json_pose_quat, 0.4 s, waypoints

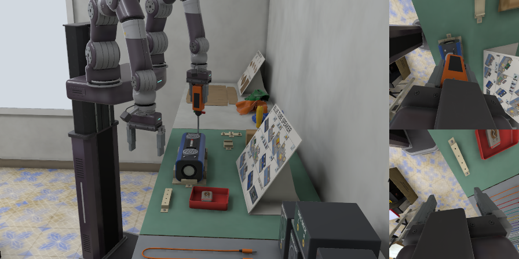R 329 -361 210, 0 0 -100, 100 1 0, 94. L 313 114 260, 0 2 -100, 100 0 0, 46. Base. Camera 941 -1402 697, -37 87 -33, 92 40 1
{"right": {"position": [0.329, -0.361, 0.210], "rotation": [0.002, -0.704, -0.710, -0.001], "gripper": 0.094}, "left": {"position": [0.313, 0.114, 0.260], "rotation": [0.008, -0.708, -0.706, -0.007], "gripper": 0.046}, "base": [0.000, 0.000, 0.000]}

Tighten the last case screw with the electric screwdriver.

{"right": {"position": [0.330, -0.361, 0.210]}, "left": {"position": [0.313, 0.113, 0.254], "rotation": [0.006, -0.708, -0.706, -0.006], "gripper": 0.036}}
